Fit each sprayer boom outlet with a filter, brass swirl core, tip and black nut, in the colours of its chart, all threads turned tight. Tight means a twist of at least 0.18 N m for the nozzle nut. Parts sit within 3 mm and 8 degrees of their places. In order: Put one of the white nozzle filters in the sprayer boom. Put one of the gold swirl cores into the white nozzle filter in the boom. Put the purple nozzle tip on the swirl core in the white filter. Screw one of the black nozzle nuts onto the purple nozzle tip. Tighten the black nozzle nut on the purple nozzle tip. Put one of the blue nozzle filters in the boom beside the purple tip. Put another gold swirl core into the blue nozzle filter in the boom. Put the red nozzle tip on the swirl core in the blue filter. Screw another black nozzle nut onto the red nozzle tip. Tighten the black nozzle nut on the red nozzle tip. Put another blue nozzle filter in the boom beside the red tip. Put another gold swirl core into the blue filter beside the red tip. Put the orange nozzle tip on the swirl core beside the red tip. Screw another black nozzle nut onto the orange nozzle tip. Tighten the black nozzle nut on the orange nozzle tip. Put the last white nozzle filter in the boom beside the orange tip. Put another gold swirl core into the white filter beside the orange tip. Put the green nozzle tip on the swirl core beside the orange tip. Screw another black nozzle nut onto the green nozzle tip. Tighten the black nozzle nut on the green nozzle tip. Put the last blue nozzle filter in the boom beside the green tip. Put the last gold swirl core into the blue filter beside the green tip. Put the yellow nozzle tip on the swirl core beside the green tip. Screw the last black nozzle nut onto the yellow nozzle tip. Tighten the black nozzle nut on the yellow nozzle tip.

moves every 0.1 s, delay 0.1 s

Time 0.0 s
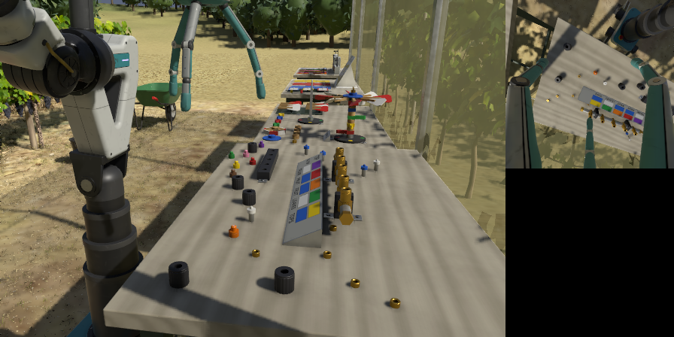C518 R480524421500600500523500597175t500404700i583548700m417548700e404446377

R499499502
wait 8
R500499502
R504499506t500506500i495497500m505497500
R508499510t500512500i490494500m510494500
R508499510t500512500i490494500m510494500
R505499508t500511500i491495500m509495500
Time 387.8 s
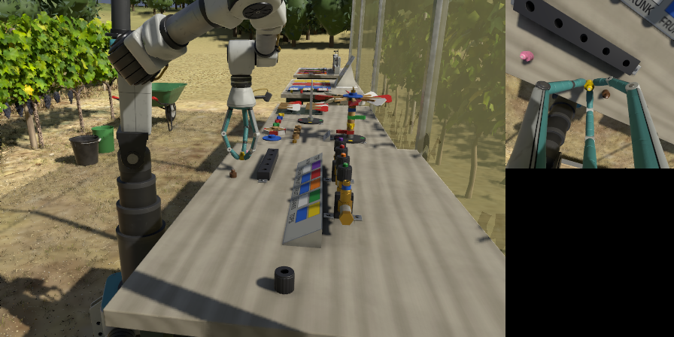C518 R493583534500600500481500402016t500485699i512507699m488507699e497478451

R534481442499492500500e447532440
R534481442499492500500
R534482442499492500500
R535482442499492500500
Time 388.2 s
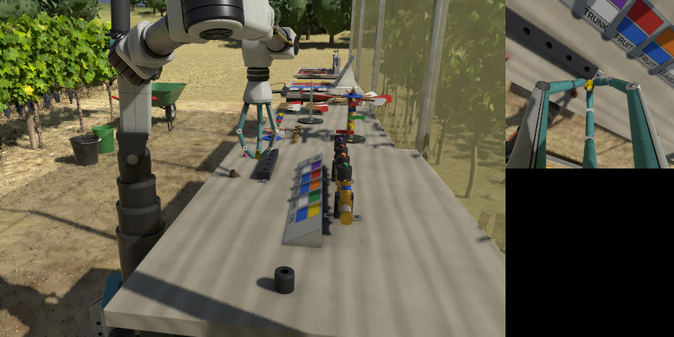C518 R505577514500600501489501401016t500485699i512507699m488507699e480488431

R535483441499492500500
R535483441499492500500
R535483441499492499500
R535484441499492499500
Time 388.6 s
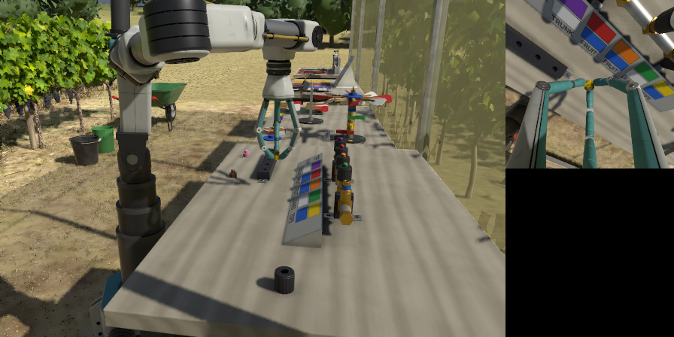C518 R517572495499600501498501400016t500485699i512507699m488507699e468497421

R535484441499492500500
R535485441499492500500
R535486441499492500500
R535486440499492499500
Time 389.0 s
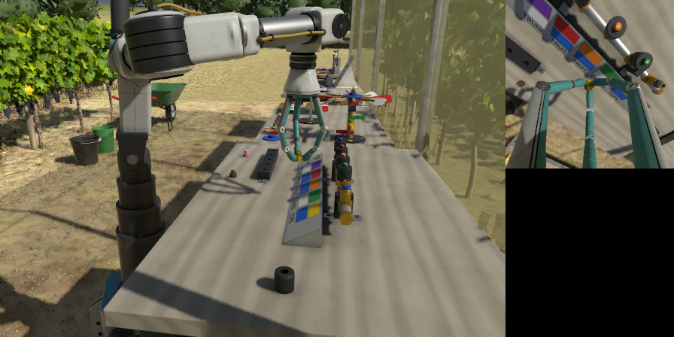C518 R529567475499600501507501400016t500485699i512507699m488507699e462503418

R535487441499492499500
R535489442499492499500e504498501
R531493448499492499500e507497503
R526499457499492499500
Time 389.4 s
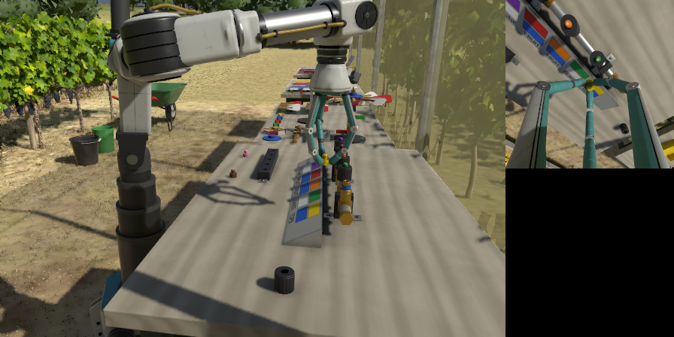C518 R541563456499600501516501401016t500485699i512507699m488507699e461503417

R517501470499493499500
R509501484
hold
hold
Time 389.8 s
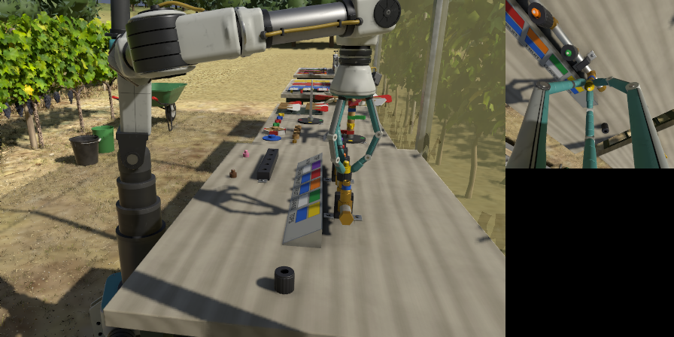C518 R548563444500600501524501403016t500485699i512507699m488507699e463502418

hold
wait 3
R498498501
Ri493497498m507493497
hold
